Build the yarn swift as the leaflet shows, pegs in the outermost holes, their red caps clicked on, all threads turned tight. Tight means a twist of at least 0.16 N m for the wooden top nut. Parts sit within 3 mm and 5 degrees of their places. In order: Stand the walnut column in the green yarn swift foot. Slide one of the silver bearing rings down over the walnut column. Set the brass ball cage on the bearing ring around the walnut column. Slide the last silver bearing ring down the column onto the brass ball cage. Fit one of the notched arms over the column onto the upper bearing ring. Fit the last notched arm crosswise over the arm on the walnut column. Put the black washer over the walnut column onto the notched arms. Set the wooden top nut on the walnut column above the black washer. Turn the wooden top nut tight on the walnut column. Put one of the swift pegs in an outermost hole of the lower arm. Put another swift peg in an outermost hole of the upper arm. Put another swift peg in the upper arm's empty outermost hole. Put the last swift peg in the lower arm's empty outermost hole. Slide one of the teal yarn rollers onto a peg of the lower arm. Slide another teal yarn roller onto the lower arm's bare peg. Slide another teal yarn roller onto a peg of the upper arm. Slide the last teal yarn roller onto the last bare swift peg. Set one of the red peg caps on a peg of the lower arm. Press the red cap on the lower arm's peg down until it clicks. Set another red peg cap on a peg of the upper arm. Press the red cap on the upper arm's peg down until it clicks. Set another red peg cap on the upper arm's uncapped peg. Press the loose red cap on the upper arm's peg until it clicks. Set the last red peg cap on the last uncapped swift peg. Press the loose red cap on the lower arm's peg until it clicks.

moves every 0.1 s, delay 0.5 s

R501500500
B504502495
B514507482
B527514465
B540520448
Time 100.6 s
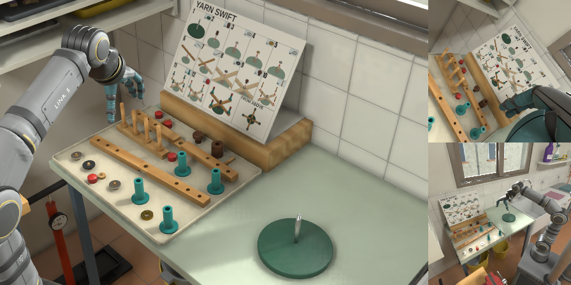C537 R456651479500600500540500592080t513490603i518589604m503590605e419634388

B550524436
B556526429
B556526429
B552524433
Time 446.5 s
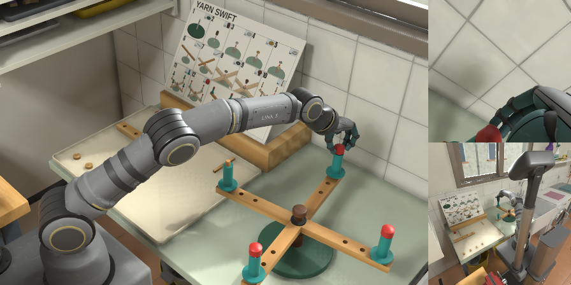C537 R577700508513599508589485544023t513521604i518558605m503556605e482650451

R500493500501500495500
R499488500501500494500t500507500i500494500m500495500
R498484501t500512500i500489500m500489500
R498485501501500497500t499512500i500488500m500488500
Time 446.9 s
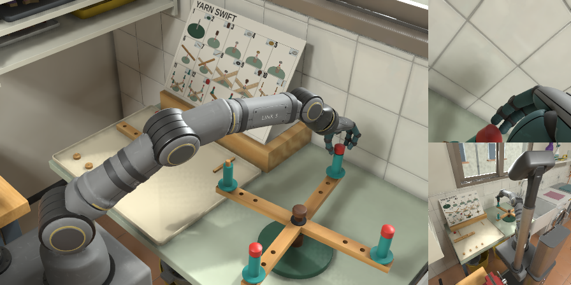C537 R577700508513599508589485544034t513516604i518562605m503562605e482650451

R498492501t500505499i500497499m500499500
R499498500t501517494i500489496m500495498
R500502500t500502500i500498500m500498500
R501505501499500501500t501509497i500493498m500495498
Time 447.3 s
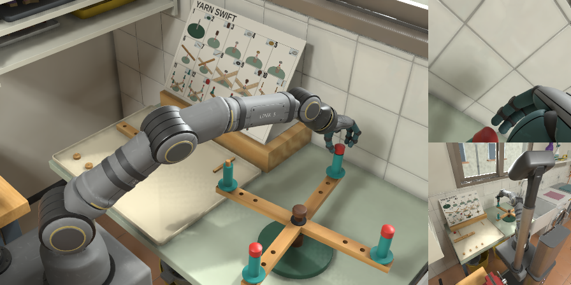C537 R577697508518598509588480543025t513521605i518558605m503558605e480647451

R502508502497500502500t502516492i499488495m500492497
R503511504496500503500t500497501i500502500m500501500
R504513506494500504500t501507498i500496499m500498500
R504516505494500504500t503517491i499487494m501495498
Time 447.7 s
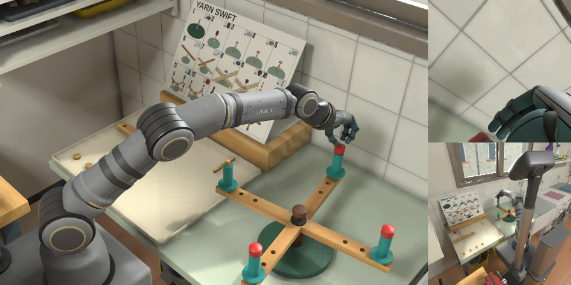C537 R577695508519598510588479543002t513534602i518547603m503551604e479646450

R503519504494500504500t500496502i500503501m500502501
R501521502495500504500t500490503i501504502m500503502
R500525499496500504500t501490504
R499528498496500504500i502504502m500504503
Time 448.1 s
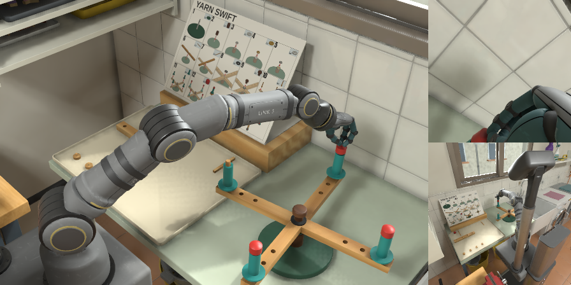C537 R577698509516598506588483544000t513536602i517546603m503548603e481649452

R499529497i501505502
R499526496i501505502m499504503
Ri501504502
R500517497
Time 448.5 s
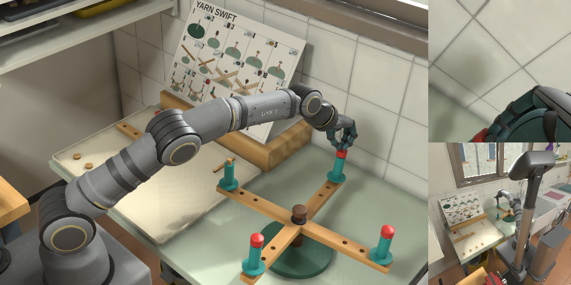C537 R578701510514599501588487545002t513531603i517546604m504547603e483653455

R501508498499500502500m499500502
R502497499500500501500i500496500m500499501
R502488499502500500500i499493499
R500485499504501499500i499493499m501500501
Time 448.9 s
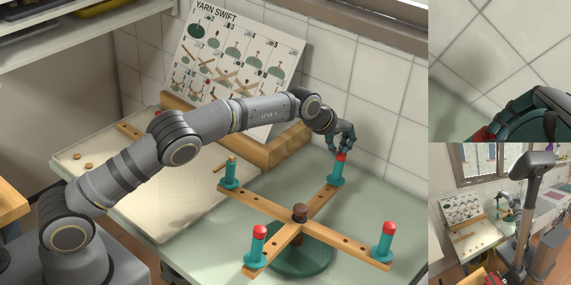C537 R577704510513599500588488545010t513529605i518552606m504552605e483654456

R499484498505500498500i499493499
R497483496506500497500t500496500i499499499m501507501
R496482495506500496500t500490500i499508499m500514500
R496485495505500496500t500486500i500515499m500515499
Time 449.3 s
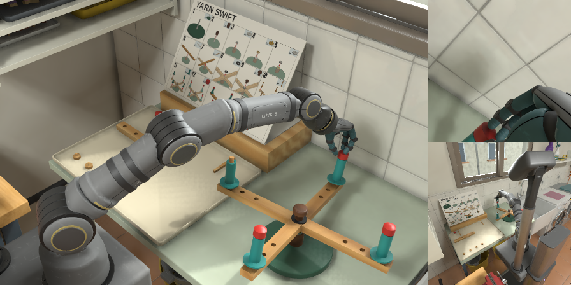C537 R578702510514599501588487545011t513529605i519554607m503550606e483653455

Rt500488500m500510499
Ri500508500
hold
hold
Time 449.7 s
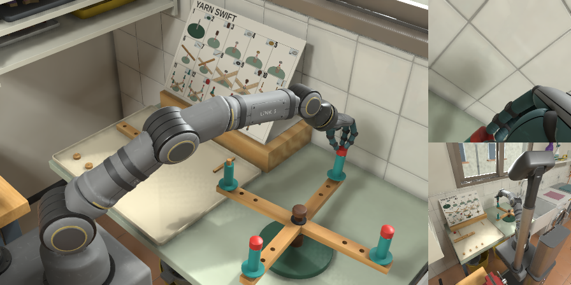C537 R577698509517598507588482544015t513526605i518551606m504555607e480649452

Ri500501500
hold
R501503499
R501508499
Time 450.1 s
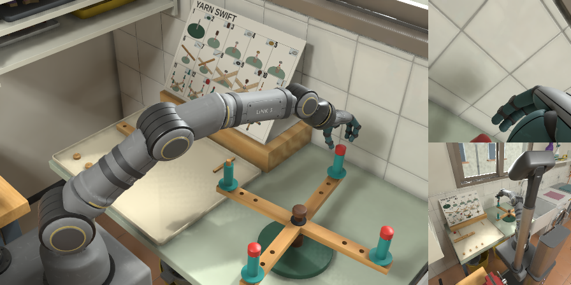C537 R577695508519598509588479544038t513514605i518564605m504565606e479646451

R501512498
R501513499
R501511499
hold
R500504500
hold
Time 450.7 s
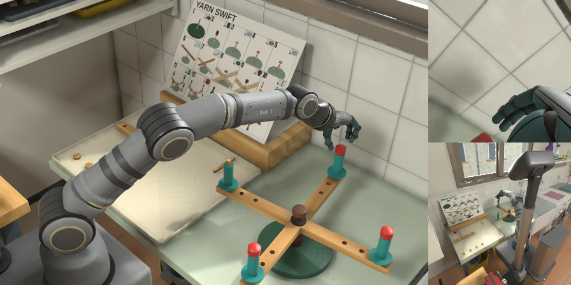C537 R577697508519598509588479544038t513514605i518565605m504565606e479647451

Rt500506500i500495500m500494500
hold
Rt500506500i500495500m500494500
Rt500505500i500495500m500494500
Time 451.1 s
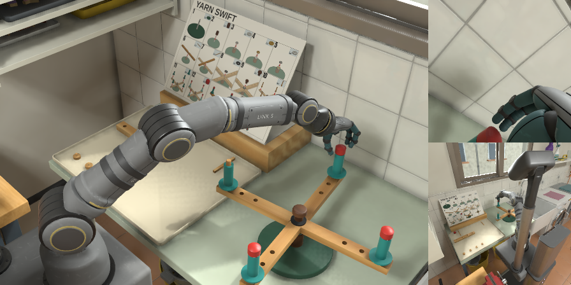C537 R577700508519598509588479544038t513514605i518565605m504565606e480647451

Rt500505500i500495500m500494500
Rt500505500i500495500m500494500
Rt500503500i500495500
Rt500501499i500498500m500498499
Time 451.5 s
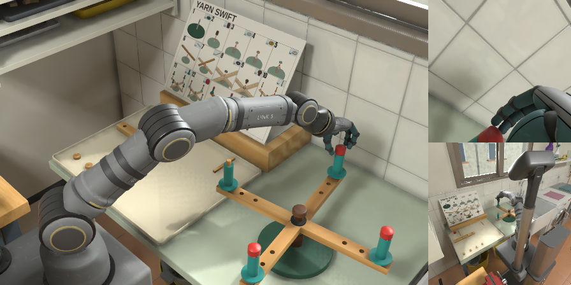C537 R577700508519598509588479544028t513519605i518560605m504559606e480647451

Rt500507498i500497499m500497498
Rt501512497i500495498m500496498
Rt501515496i500493498m500495498
hold
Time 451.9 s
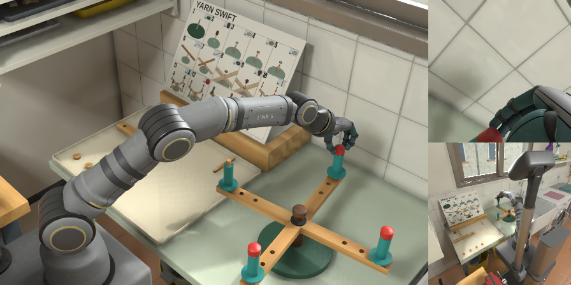C537 R577700508519598509588479544021t513521605i518555606m504555606e480647451

R500498499
R499497499i499493498
R499495498501500500500
R498494498503500499500
R498494497503500498500
hold
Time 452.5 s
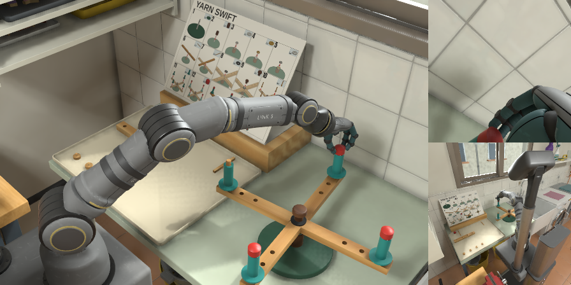C537 R577700508519598509588479544019t513523604i518554605m504554605e480647451

hold
hold
hold
R501501501499500501500
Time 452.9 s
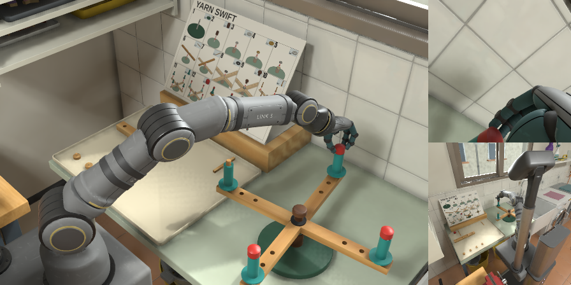C537 R577699508519598511587478543019t513523604i518554605m503554605e479646450

R501503502497500502500
R502505503
R502505503t500509498i500494499m500496499
Rt500503500i500498500m500499500
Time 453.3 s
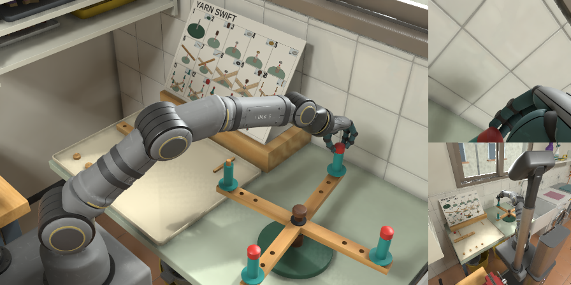C537 R576698507521597512587476543019t513523604i518554605m503554605e478645449

R501502501t500499500i500501500m500501500
Rt500499500m500501500
Rt500499500i500502500m500502500
Rt500498500i500503500m500503500
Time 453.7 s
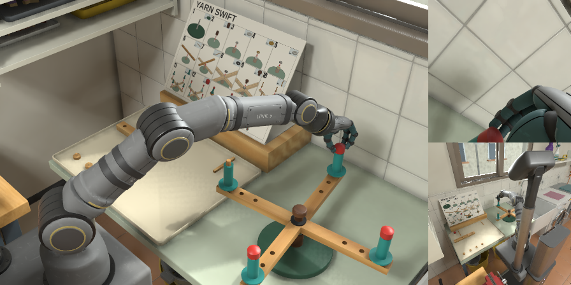C537 R577699508519598509588479544019t513523604i518555605m503555606e479647451

Rt500494500i500506500m500507500
Ri500506500
Rt500496500
hold
hold
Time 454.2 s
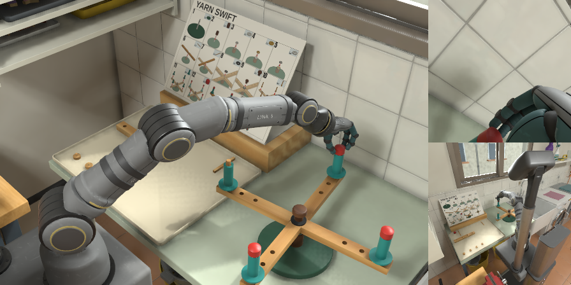C537 R577700508519598509588479544023t513521605i518556606m503557606e480647451

hold
hold
hold
hold
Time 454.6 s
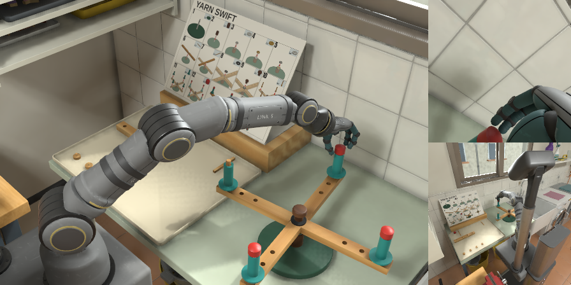C537 R577700508519598509588479544035t513516605i518563606m503563606e480647451

hold
R500496500
R500491500
R500484500
R498480501t500499500i500501500m500501500
R487483509t500498500i500502500m500502500
R474488520500498501500
R459497532499495501500
R448503540499492502500
R442508545499490502500
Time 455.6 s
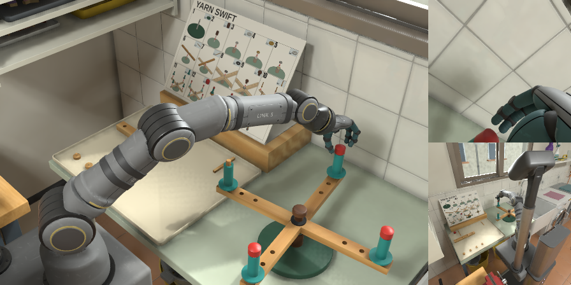C537 R577697508519598509588479544035t513516605i518563606m503563606e479646451

R439511547499489502500e478484507
R438513547499488502500e480487508
R438514547499488502500
R438515547499487502500
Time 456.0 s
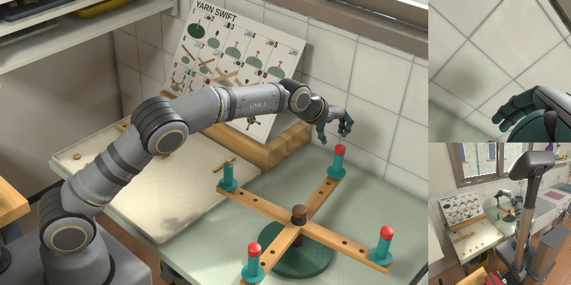C537 R569694514518598510586479546038t513514605i518565606m503565606e474641453

R438516547499488502500
R439517547499488502500
R439517547498488502500
R439517547498488502500
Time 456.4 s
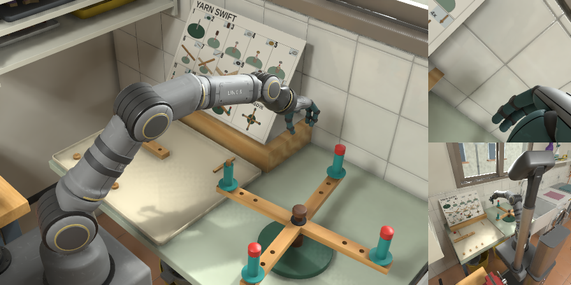C537 R551697528515598510581481556038t513514605i518565606m503565606e467637456

R439517546498487502500
R439518547499487502500
R439518546499488502500
R439519547499488502500
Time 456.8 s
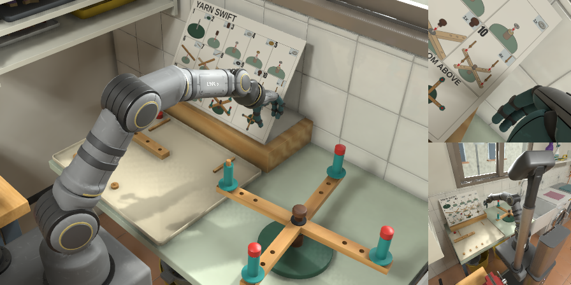C537 R531702543512599511573483566038t513514605i518565606m503565606e461636461

R439519546498488502500
R439520546498488501500
R439520546498488501500
R439520546499488501500
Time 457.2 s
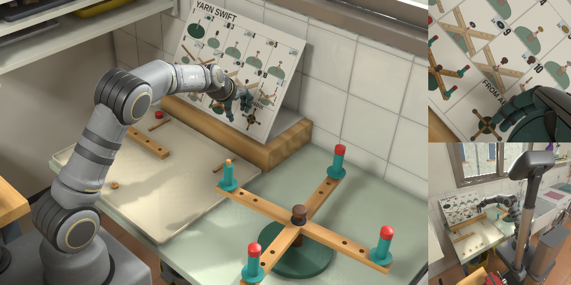C537 R512708557509599510564486575038t513514605i518565606m503565606e457637468

R440521546499488501500
R440522546499488501500
R441523546498488501500
R442524544498488501500
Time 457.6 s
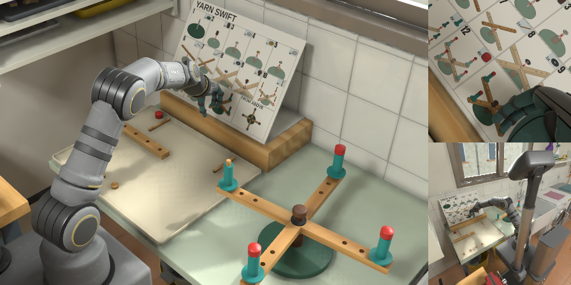C537 R494714571506599509554489583038t513514605i518565606m503565606e454642476

R446525541499489501500
R455523533
R467520525
R481513515
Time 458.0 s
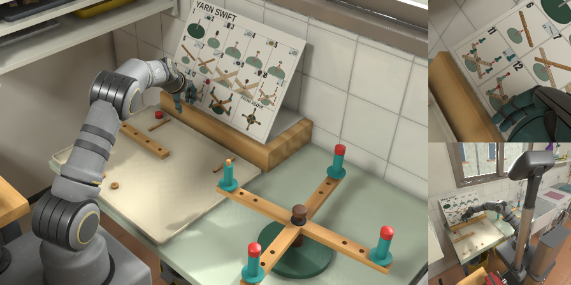C537 R475720586504600508544491590038t513514605i518565606m503565606e449651486

R491507507
hold
hold
hold
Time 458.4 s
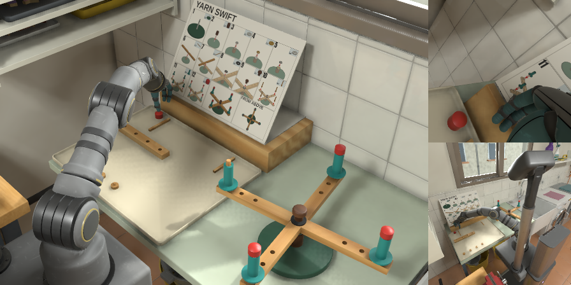C537 R458728598503600506534493594038t513514605i518565606m503565606e445663494

hold
hold
R501499499
R502499499
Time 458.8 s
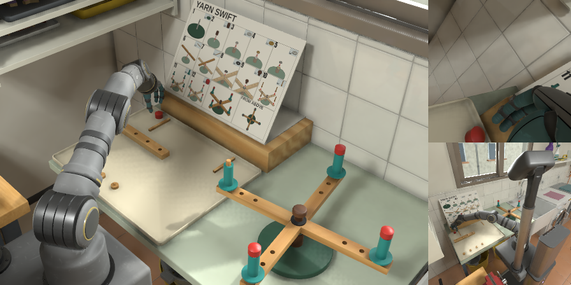C537 R455731601502600507533493594038t513514605i518565606m503565606e443666496

hold
hold
R501499499
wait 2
R501507499
R500515498499499500500
R500521498
R500520498
R500517499
R500513498
R497508496e502499499
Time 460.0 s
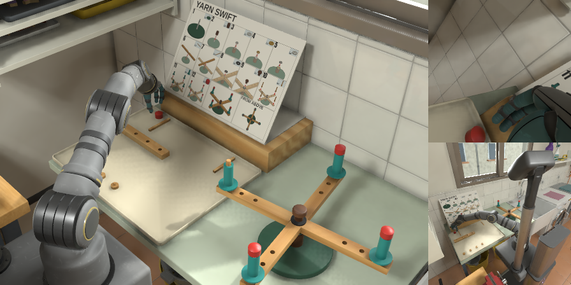C537 R455732601502600507533493594038t513514605i518565606m503565606e443667496

R494504493
R490503489m500500499
R489502488
R488502487
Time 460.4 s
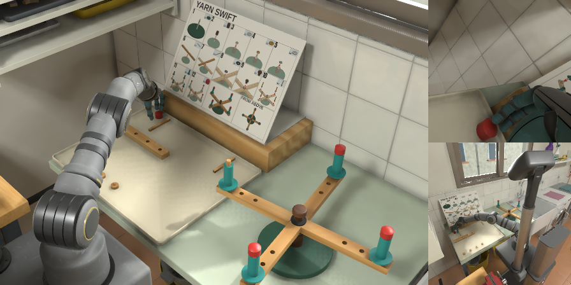C537 R455738600503600506532493594038t513514605i518565606m503565606e443670497

R489501488
R493499491
R496496495
R501489501498500501500
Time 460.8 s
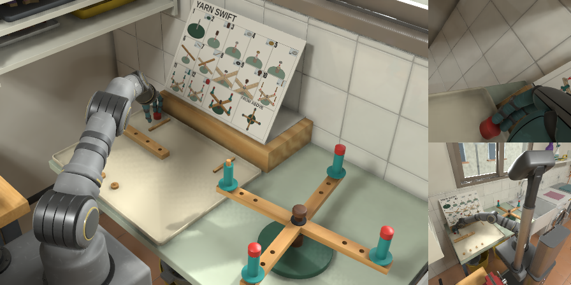C537 R452739598503600507532493594039t513514605i518565606m503565605e443666496

R503482508497499501500
R507480515496498502500
R509483518495497502500
R508489514495498502500
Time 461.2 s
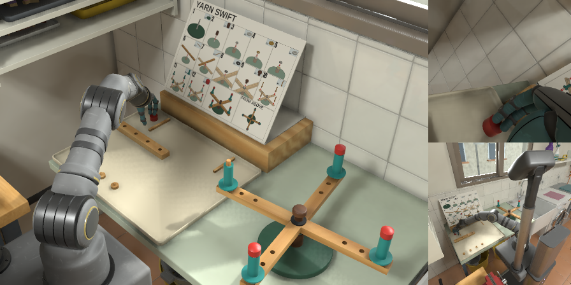C537 R449739595503600506532493594039t513514605i518565606m503565605e441662495

hold
hold
hold
hold
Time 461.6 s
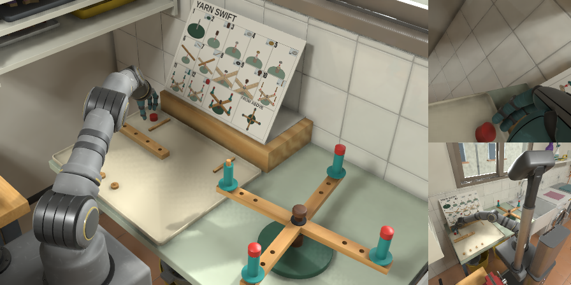C537 R450734599501600503531497595039t513514605i518565606m503565605e443667496

R501499500
hold
hold
hold
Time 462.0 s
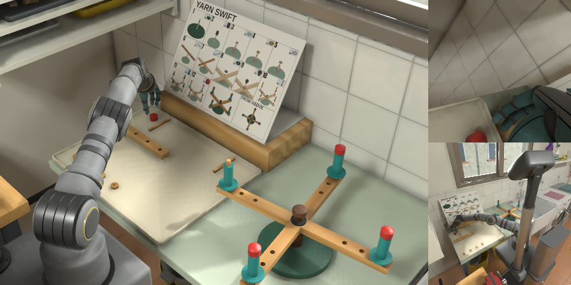C537 R452732601500600500530500595039t513514605i518565606m503565605e443673498

R502501500503497500500
R502504501505494499500
R504507502509490498500
R504510502511488498500
R504515502510488498500
R503519502508490499500t500503500i500496500m500498501
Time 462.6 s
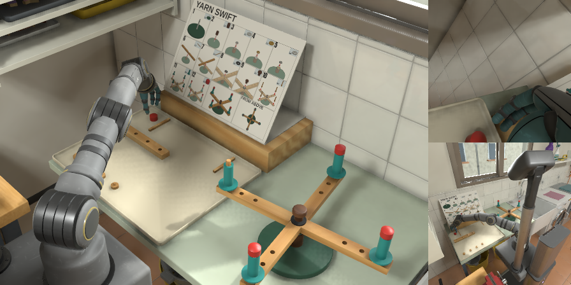C537 R452732601500600500530500595039t513514605i518565606m503565605e443673498

R502521501505494499500t500506500i500494500m500496501
R501520500i500494500m500495501
R501514499t500505500i500494500m500494500
Rt500505500i500494500m500494500
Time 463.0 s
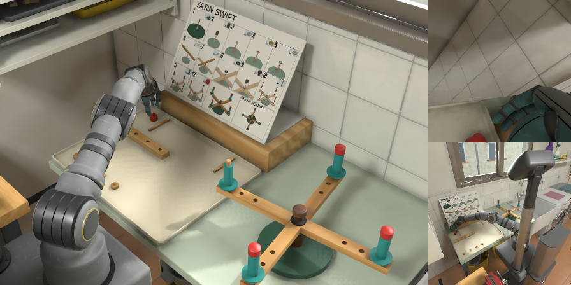C537 R453735602502599510519490598039t513514605i518565606m503565605e447670496

Rt500505500i500493500m500494500
Rt500505500i500493500m500494500
Rt500500499i500499499m500494499
Rm500493499
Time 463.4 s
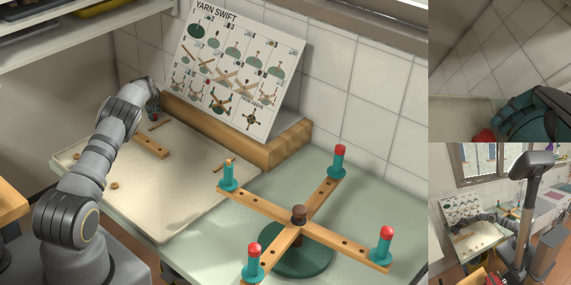C537 R453741603502599514514486598028t513519605i518559606m503560606e448672496

Rt500507498i500493498m500498499
Rt501514497i499490498m500499499
Rt501516497i499489498m500499499
Rm501497499
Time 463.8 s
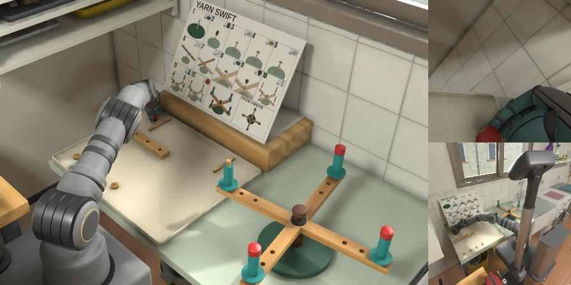C537 R453742603502599514514485598021t513521605i518555606m503554606e448672496

R501498500
R501494500i500489497
R501489498m500496498
R505482491t501515496i499488496
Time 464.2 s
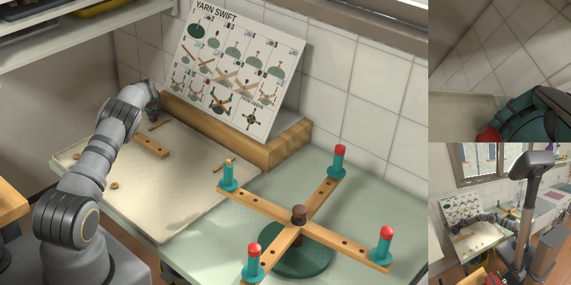C537 R453742603502599514514486598019t512521604i518554606m503553605e448672496

R510476482t502515496
R519470468
R526465456t502516496
R530462446500501501500
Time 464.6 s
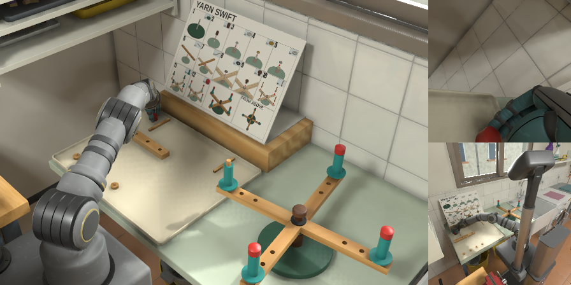C537 R453741603502599514514486598019t512522605i518554606m504553606e448672496

R532462440t502518495i500487496
R533463437500502501500m500496499
R534464436
R535465436499502500500
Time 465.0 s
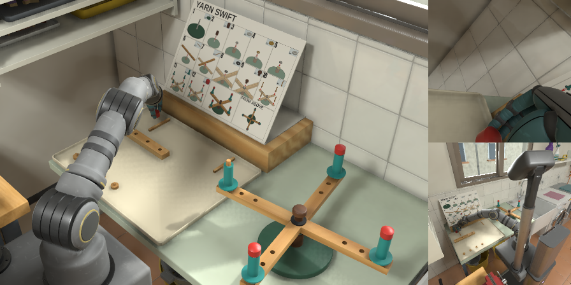C537 R457733596502599515514485598019t512522605i517554606m503553605e452660491

R535466436
R536467436499501500500
R536468436500501500500
R536468436500501501500
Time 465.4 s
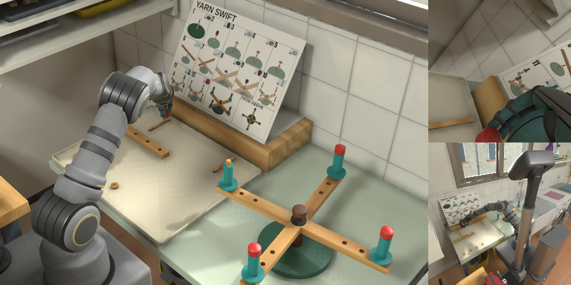C537 R467722578502599515516485598019t512522605i518554606m503553605e457643475

R536469436500501501500e511491432
R536469435500501501500e509496431
R537470435500501500500e506500432
R537470434500502500500e503504433
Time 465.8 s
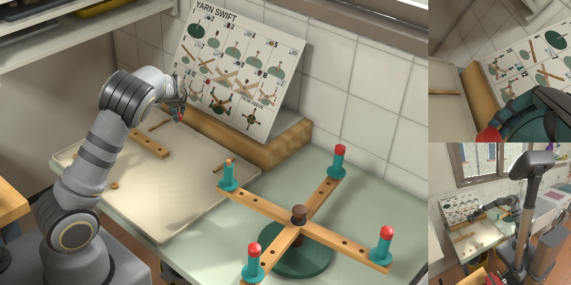C537 R478712558502599515517485597019t512522605i519554606m503553605e462634457

R537471434e500509435
R538472434
R538474433500501500500
R538479434
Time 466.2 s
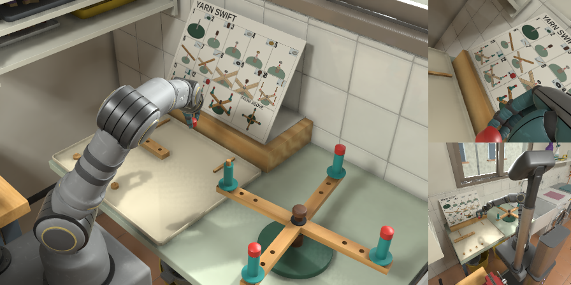C537 R489703539502599515519485597019t512522605i519554606m503553605e465632436

R536485437500502501500
R530494447
R523502460
R514505476500500500500
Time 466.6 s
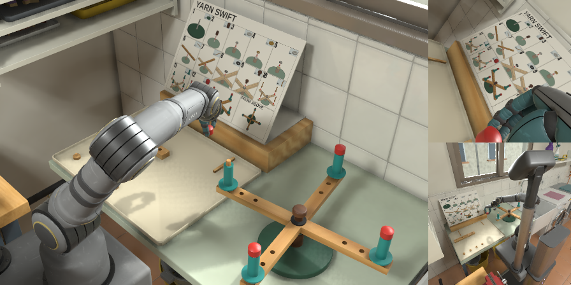C537 R500695519502599515520485597019t512522605i519554606m503553605e465635417

R508504488
hold
Rt504518495
hold
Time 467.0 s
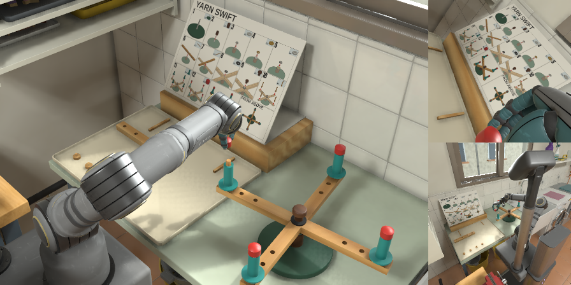C537 R510692501502599515522485596019t512522605i519554606m503553605e464640404

hold
hold
hold
R500501501
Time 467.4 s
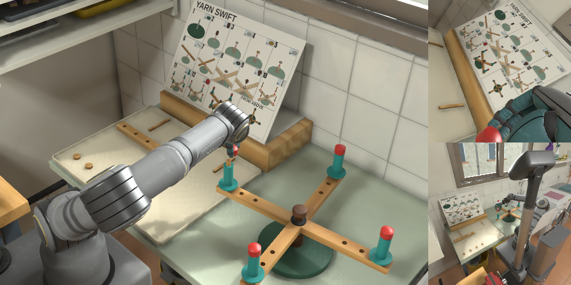C537 R512693498502599515522485596019t512522605i519554606m503553605e464642402

Rt500513497i499489497m501498499
hold
R500500501
hold
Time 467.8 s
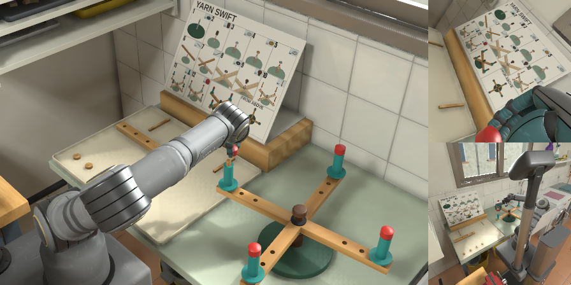C537 R512693498502599515522485596018t514522605i519554606m503552605e464642402

hold
R497504498501500502500
R494507495501500503500t502514496
R494509495
R496508497501500502500t502515496i498488496
